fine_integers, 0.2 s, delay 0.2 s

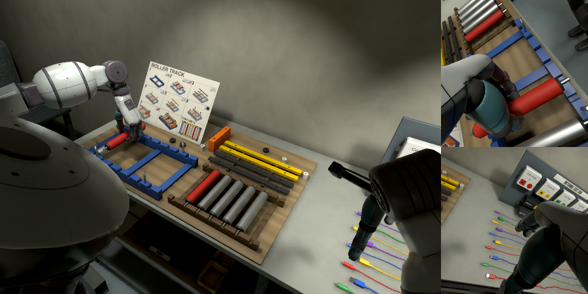R 635 -256 320, 0 0 -100, 100 0 0, 119, tips 21 -14 152, 30 130 154, 6 130 155. L 553 648 133, -8 32 -94, -23 92 33, 27, tips 21 -36 153, 30 -83 154, 6 -84 154. Base. Camera 128 -288 795, 59 55 -59, 72 -70 6
63495,-25644,31998,22215,22208,14,11900,2130,-1356,15192,2993,12957,15361,575,13025,15452,55339,64790,13297,3774,-30339,-5148,2749,2136,-3586,15279,3012,-8350,15405,587,-8400,15420,0,0,0

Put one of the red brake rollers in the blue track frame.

63518,-25635,31980,22214,22208,2,11900,2125,-1353,15192,2996,12954,15362,572,13023,15453,54725,67235,9174,3606,-30068,-6255,1259,2340,-5871,14581,2978,-6956,15031,607,-7571,15149,-6,12,4
